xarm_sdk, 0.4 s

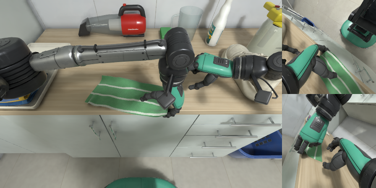R 439 -147 958, 20 45 -87, 35 80 50, 49, tips 15 15 124, 23 79 125, 6 79 125, -10 40 66, -21 39 59. L 365 -46 920, 22 53 -82, 20 80 57, 81, tips 15 1 124, 24 -96 126, 7 -95 125, -10 -40 66, -22 -39 60. Base. Head 0 46. Camera 131 0 1293, 60 0 -80, 0 -100 0
right.set_servo_cartesian([439.3, -147.1, 958.3, 150.3, 0.3, 156.3])
right.set_gripper_position(436)
right.move_thumb(14.8, 14.6, 124.3)
right.move_index(23.4, 78.7, 125.2)
right.move_middle(6.3, 79.1, 125.5)
right.move_ring(-9.8, 40.2, 65.9)
right.move_little(-21.4, 39.0, 59.5)
left.set_servo_cartesian([364.9, -45.9, 920.0, 145.1, 4.2, 163.3])
left.set_gripper_position(720)
left.move_thumb(14.9, 0.8, 124.3)
left.move_index(24.0, -95.8, 125.6)
left.move_middle(6.6, -95.1, 125.3)
left.move_ring(-10.0, -40.1, 65.9)
left.move_little(-21.6, -39.0, 59.6)
base.move(0.0, 0.0, 0.0)
head.move(0.1, 45.9)

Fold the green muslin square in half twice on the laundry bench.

right.set_servo_cartesian([439.3, -147.3, 958.2, 150.3, 0.2, 156.3])
right.move_thumb(14.9, 14.4, 124.3)
right.move_index(23.4, 78.1, 125.2)
right.move_middle(6.3, 79.6, 125.4)
right.move_ring(-9.8, 40.2, 66.0)
right.move_little(-21.1, 39.1, 59.6)
left.set_servo_cartesian([364.2, -52.8, 915.8, 145.1, 4.2, 163.3])
left.set_gripper_position(583)
left.move_thumb(14.9, -7.0, 124.3)
left.move_index(24.0, -86.6, 125.5)
left.move_middle(6.6, -85.4, 125.3)
left.move_ring(-10.0, -40.1, 66.0)
left.move_little(-21.4, -39.1, 59.7)
